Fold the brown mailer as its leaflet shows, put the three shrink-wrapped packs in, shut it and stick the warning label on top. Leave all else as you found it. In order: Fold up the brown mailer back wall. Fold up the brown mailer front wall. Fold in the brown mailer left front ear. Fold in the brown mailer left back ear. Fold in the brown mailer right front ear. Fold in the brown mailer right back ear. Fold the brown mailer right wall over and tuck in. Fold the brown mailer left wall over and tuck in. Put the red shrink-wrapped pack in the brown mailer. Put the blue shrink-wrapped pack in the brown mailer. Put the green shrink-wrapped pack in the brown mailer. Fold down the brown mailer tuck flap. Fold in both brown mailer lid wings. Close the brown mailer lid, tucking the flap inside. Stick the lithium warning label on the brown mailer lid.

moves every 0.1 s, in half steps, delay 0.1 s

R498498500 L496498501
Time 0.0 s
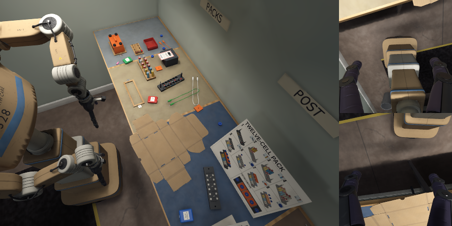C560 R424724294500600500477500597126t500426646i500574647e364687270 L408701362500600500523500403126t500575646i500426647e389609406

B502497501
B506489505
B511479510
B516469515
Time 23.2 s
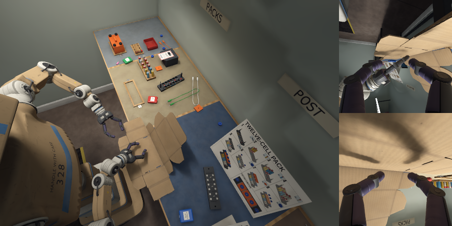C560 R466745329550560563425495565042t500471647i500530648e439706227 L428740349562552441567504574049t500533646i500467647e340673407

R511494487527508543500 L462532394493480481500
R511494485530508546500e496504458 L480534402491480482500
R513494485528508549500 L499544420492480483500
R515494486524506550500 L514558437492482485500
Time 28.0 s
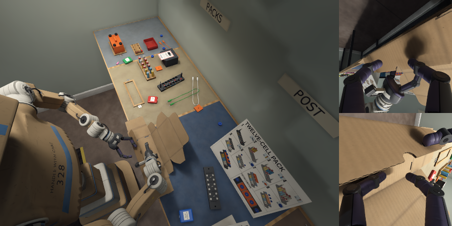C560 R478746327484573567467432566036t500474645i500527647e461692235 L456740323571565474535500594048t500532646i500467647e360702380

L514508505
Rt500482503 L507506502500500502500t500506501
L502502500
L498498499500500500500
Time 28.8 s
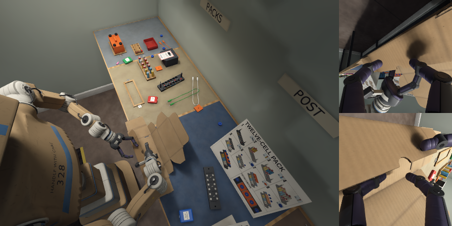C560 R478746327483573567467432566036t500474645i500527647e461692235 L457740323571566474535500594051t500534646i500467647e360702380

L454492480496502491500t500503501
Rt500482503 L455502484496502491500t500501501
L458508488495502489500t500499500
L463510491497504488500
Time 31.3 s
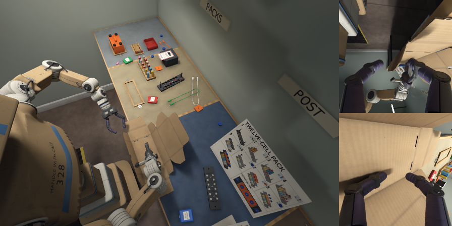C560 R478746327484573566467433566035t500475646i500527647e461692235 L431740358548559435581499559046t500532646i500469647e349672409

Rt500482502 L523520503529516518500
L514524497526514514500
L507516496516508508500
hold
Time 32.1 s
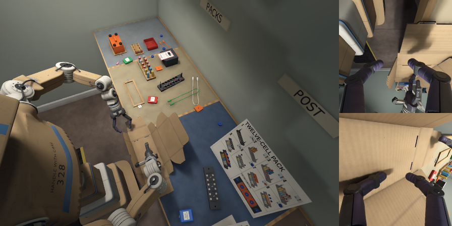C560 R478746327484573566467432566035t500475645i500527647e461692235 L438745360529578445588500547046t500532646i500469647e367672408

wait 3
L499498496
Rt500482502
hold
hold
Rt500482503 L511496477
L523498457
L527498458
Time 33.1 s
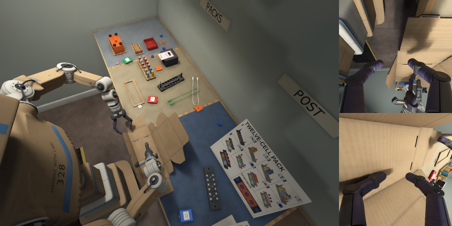C560 R478746327484573566467432566036t500475645i500527647e461692235 L440745357529578445588500547046t500532646i500469647e368673408

L530500472
L542504496
L555506515
L561498512
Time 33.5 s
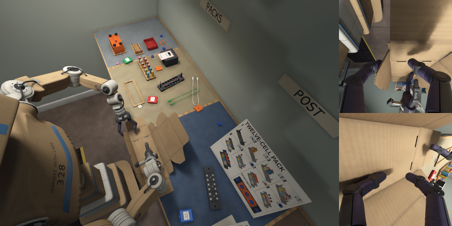C560 R478746327484573567467432566036t500475645i500527647e461692235 L448746354529578445588500547047t500532646i500468647e376675404

L563490497
L557488474502504500500i500503500
Rt500482504 L545488458502510500500
L536492444502514500500i500504499
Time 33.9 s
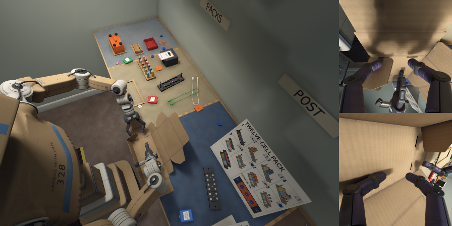C560 R478746327484573566467432566036t500475645i500527647e461692235 L461745352527578444590500544048t500532646i500467647e389674399

L524496437500516500500i500504499
L507502437500516500500
L493506446500512500500
L486508458500508500500
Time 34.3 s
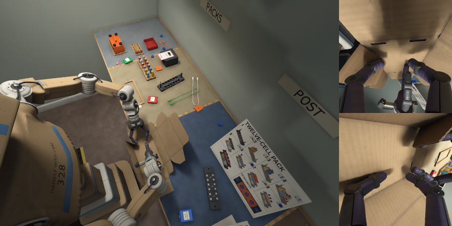C560 R478746327484573567467432566035t500475646i500527647e461692235 L465745339521578442594500534044t500532646i500471646e400673391

L488506476i500499501
L499496504500498500500
L510486533500492500500i500498501
L504486561502486500500
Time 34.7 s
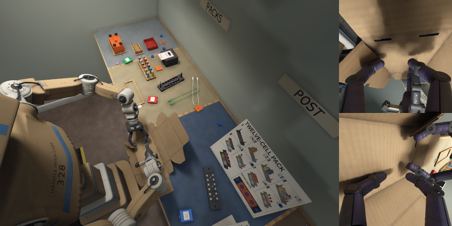C560 R478746327484573567467432566035t500475646i500527647e461692235 L464746337520578441595501533044t500532646i500471647e400675390

Rt500481502 L493490582501482498500i500498500
L484492596500484498500
L483488601500488500500
L492488586500490500500
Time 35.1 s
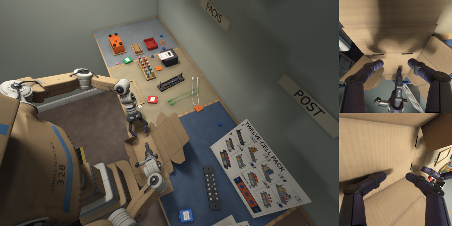C560 R478746327484573567467432566036t500475645i500527647e461692235 L463744353527578444591500542046t500532646i500469647e393672397

L503490565499488502500
L520496538495474512500
Rt500482503 L536498520489456521500
L542500510483442525500
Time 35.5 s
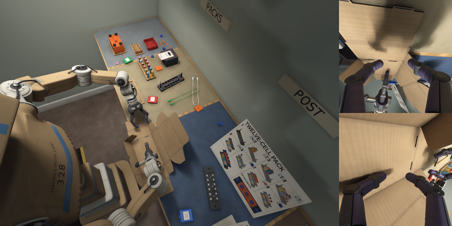C560 R478746327484573566467432566036t500475645i500527647e461692235 L466743369531578446582507557046t500532646i500469647e392669400

L538502505484440527500
L529504493488456519500
L521502478494474510500
L518502456
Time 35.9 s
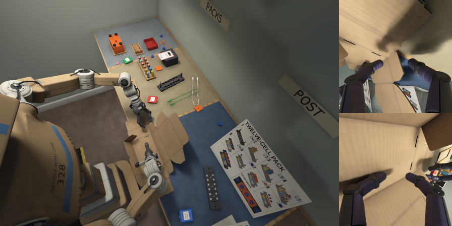C560 R478746327484573566467432566036t500475645i500527647e461692235 L473744370538578450553525581046t500532646i500469647e396671396

L513500441499496502500
L486496444494488510500
L456490455489476515500
L454480456488474517500
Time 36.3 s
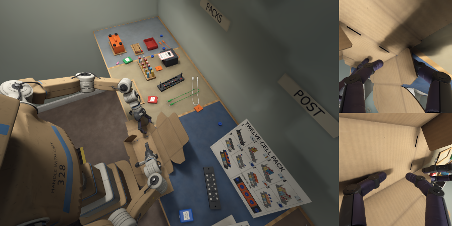C560 R478746327483573567467432566036t500475645i500527647e461692235 L473744359538579451544531584047t500532646i500469647e396675393

L468476452488480517500
L486482466490488511500t500498500
L494492485t500497500
L497496497
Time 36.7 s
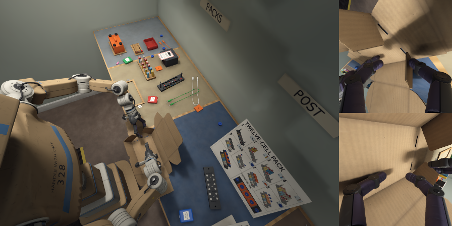C560 R478746327484573567467432566036t500475645i500527647e461692235 L468741352537578450529541586048t500533646i500469647e390679395

Lt500497500
L499496494500502500500t500497500
L502492473500508500500
L508490449500514500500
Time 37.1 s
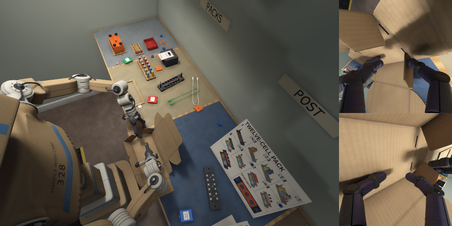C560 R478746327484573566467432566036t500475645i500527647e461692235 L468741351536578449531541586046t500532646i500469647e390679395

L520494440500516500500
L534502444500516500500t500498499
L539510458500512500500
L538514476
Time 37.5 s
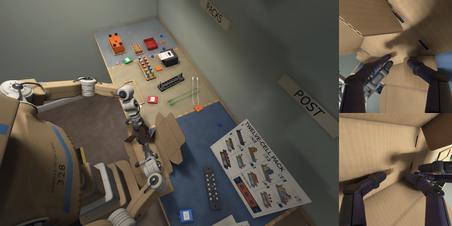C560 R478746327484573567467432566036t500475645i500527647e461692235 L473741339530578445540542581044t500530646i500469647e399677388

L518506489
Rt500482504 L498496500t500501500
L476486512502498500500i500503500
L462482524502496500500t500502501
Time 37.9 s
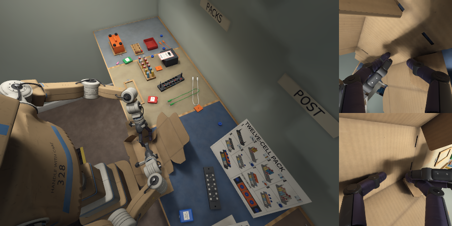C560 R478746327483573567467432566035t500475645i500527647e461692235 L476742338529578445541541581046t500529645i500467647e404676384

Rt500482503 L457484535500490500500
R497508495 L458488541500486500500t500502501
R497494488498502500500 L468486537502500491500t500501500
R499476478498504500500 L479480524506522482500
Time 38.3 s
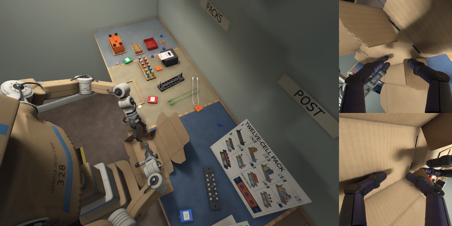C560 R478746327484573566467432566036t500474646i500527647e461692235 L468739346534579448536540584045t500531646i500469647e393678392

R501460471500504500500t500485501 L482474519512538474500
R505450468500504500500t500493500 L479470522515546468500i500499500
R503452468499500496500t500508499 L475468525514548466500
R503464470498496492500t500514498e517488477 L477468524515544468500
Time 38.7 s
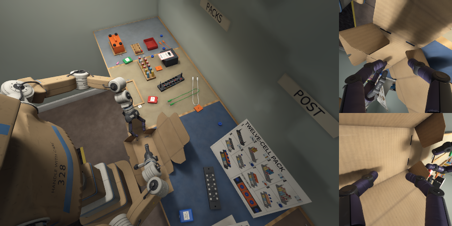C560 R479738321486574566469433568052t500458648i500527647e462693230 L464734351535576446565522572046t500532646i500469647e388676399

R502470475496490483500t500512498e527478475 L481472517516534473500
R504474474493482471500t500507499e537468475 L488476509516524480500
R504476472490472459500e545456475 L499480488515506492500
R503476470486464452500e548448478 L513484462517488504500
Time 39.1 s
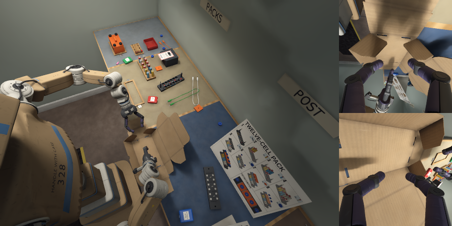C560 R480732317491577563456440567039t500472646i500527647e467689224 L461729354536576446582503558046t500532646i500469647e383672403

R503480470486458450500e538452487 L527488432520472514500
R503482468487454448500e534454488 L537490413521464520500e601484441
R502484467488452449500e527462483 L537506415523460525500e615466425
R504488464489452453500 L533524430523462527500e612458411
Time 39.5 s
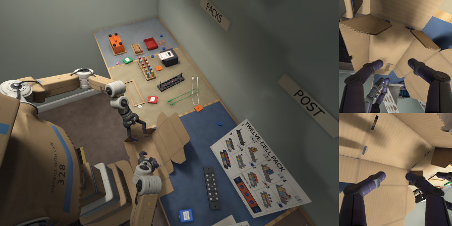C560 R482728310506584554416475548037t500473646i500527647e476679220 L467727340536587466568501573046t500532646i500469647e396670396

R505490462491452463500 L523544451518470522500e583466418
R504494456494454475500 L513560470514480515500e548490435
R507496445499448486500 L503568487508488506500e519514458
R508500432502444493500 L497566497
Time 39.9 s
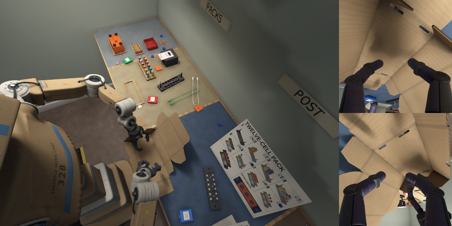C560 R483727300508585553401499515037t500473646i500527647e478674213 L472739331527595483553500585046t500532646i500469647e414664380

R509504428506446501500 L496550501
R509510428507450504500 L496534501
R508522440509462504500 L496522501
R505536453509474502500 L496516501
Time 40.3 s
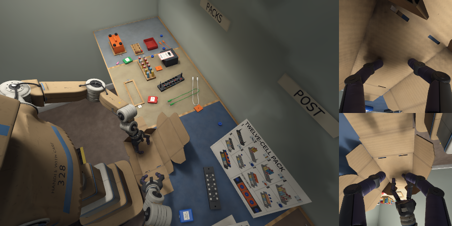C560 R486729285487582556403500477037t500473646i500527647e477671197 L472749331527595484552500586046t500532646i500469647e413669377

R504546464506484501500 L496510501500500500500
R502546475506488501500 Li500500501
R501530485
L497510503
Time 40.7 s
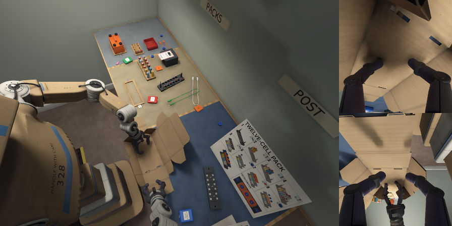C560 R486739278479579558406500466037t500473646i500527647e475672192 L472750331527595484552500586046t500532646i500469646e413670377

hold
Li500501501
R498498500 L496510501
Lt500497500i500504500
R489504497t500495500i500504500 Lt500493499i500510499
R468520485 Lt500489498i500516497
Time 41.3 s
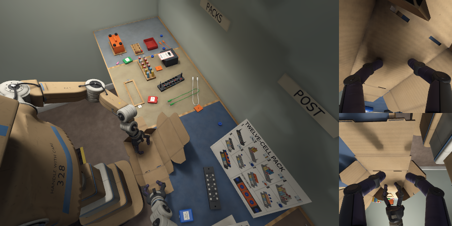C560 R487739278479579558406500466037t500473646i500527647e474673192 L472750331527595484552500586046t500531646i500468646e413670377

R455530476 Lt500489498i500517497
R454530472500498500500 Lt500494499i500508499
R459522493 Lt500505502i500488503
R467512533500500500500 Lt500506502i500486503
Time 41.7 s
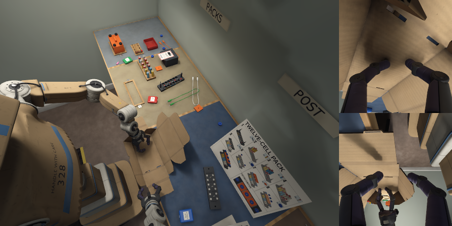C560 R479745273478579558406500465046t500468646i500531647e470675186 L473750332528595485551498586027t500526645i500483643e413670377

R479502550 Lt500507502i500487503
R493498532 Li500489502
Lt500506501i500488502
Li500487503
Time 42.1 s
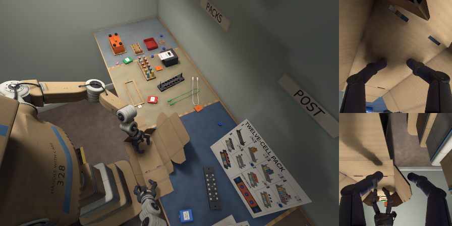C560 R475747280478579558406500465046t500468646i500531647e470678191 L472750331528595485552499586037t500529645i500476645e413670376

L498498500500500500500t500507502i500487503
Lt500507502i500487503
Lt500501501i500488502
Lt500497499
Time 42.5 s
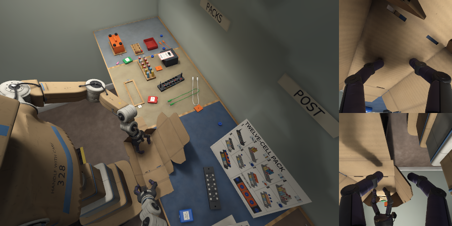C560 R475747279478579558406500465046t500468646i500531647e470678191 L473750332528595485551498586048t500535647i500470646e413670377

Lt500496499
hold
R506496509 L491506498
R518496522 L487512499499500502500
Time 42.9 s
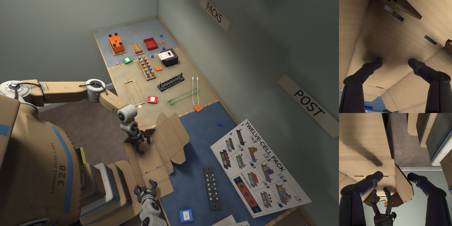C560 R475747279478579558406500465046t500468646i500531647e470678190 L473749332528595485551499586049t500532646i500467647e413670377

R532494531 L485514499i500494502
R547490534 L486514501i500493502
R543486541 Li500493502
R527482553
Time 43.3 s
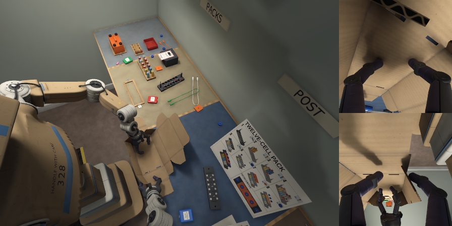C560 R482746285478579558406500465049t500468646i500533647e473678198 L472750331528595484551500586047t500533646i500469646e413670377

R509482562500494498500i500496500 Lt500498500
R491484566500488498500i500495499
R476492563500484498500 Li500493502
R462502555500484500500i500497499
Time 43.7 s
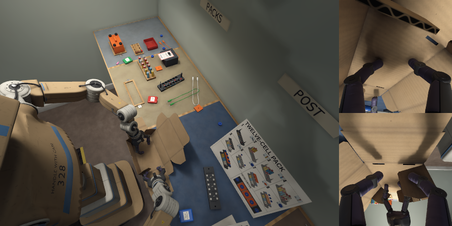C560 R485744297475579557408500460047t500468646i500531647e477676211 L472750331528595484551500586047t500533646i500468646e413670377

R456508539500486500500 Lt500498500
R455512527500490500500
R470510513i500501501 Lt500497500i500494502
R492500502i500502501
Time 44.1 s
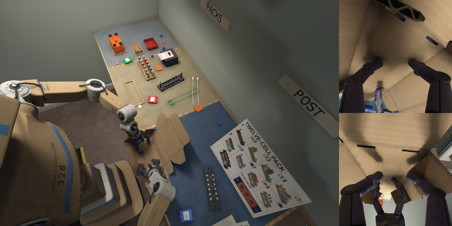C560 R478745306470579554413500451044t500468646i500528646e477677221 L472750331528595483551500586047t500532646i500468646e413670377

R514490490500504498500
R533482475500510498500i500502501
R547482456500514500500i500502500
R556488435500518500500i500502500 L486514501503502503500
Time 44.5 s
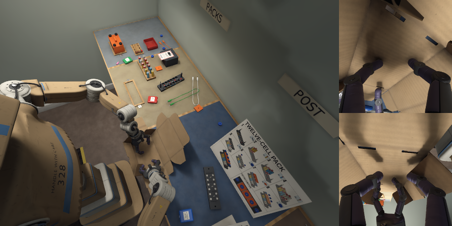C560 R480744304472579554411500454045t500468646i500529647e477677219 L472750331528595483551500586047t500532646i500468646e413670377

R564492423500516500500 Lt500497500
R567494420500510500500 Li500495503
R562496444500510502500
R550498478499516504500
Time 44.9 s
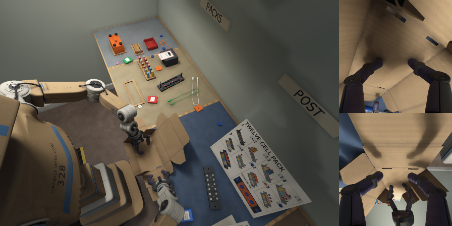C560 R494743289478579557407500463047t500468646i500531647e478673207 L472750331527595484551500586047t500532646i500468647e413670377

R542500504495532514500 Li500495502
R542502521492550525500
R537506526493558529500
R531506525493558529500
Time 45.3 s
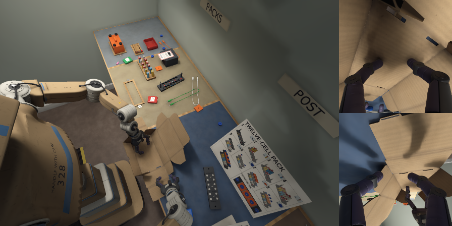C560 R504743287482578559402492481047t500468646i500531647e480672211 L472750331527595483551501586045t500530646i500468647e413670377

R509504531495540520500
R488500544498518509500 Lt500500499
R470498544499508502500 Li500497502
R460496532499508502500
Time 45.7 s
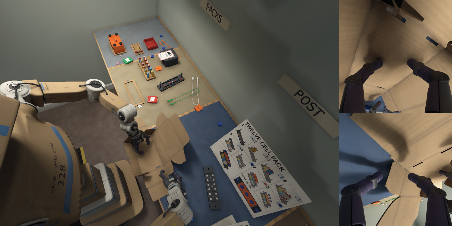C560 R508745295488578561405474516047t500468646i500531647e479674217 L472750331527595483551501586045t500530646i500468647e413670377

R451492512498514511500 L490514502t500501500
R441486494496522519500t500501500 Lt500501501i500496502
R437480497497522521500 Lt500501501
R440476515496516519500 Li500496501
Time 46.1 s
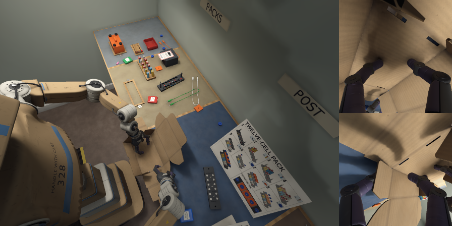C560 R499744298489579560410467527047t500467646i500531647e475679213 L472750331526595483551501586045t500530645i500469647e413670377

R449478535497504513500t500502499 Lt500502501
R455482550499490506500t500503499
R469492559500482502500
R486504561500484500500 Lt500503501
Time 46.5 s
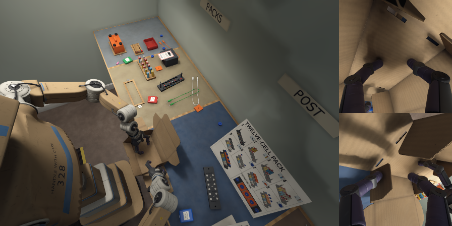C560 R488740303485579560415459533048t500467646i500531647e474681215 L472750331527595483551501586045t500530646i500468646e413670377

R499510556500488498500t500502500 Li500497502
R508516543
R505508519 Lt500504501
R495494495
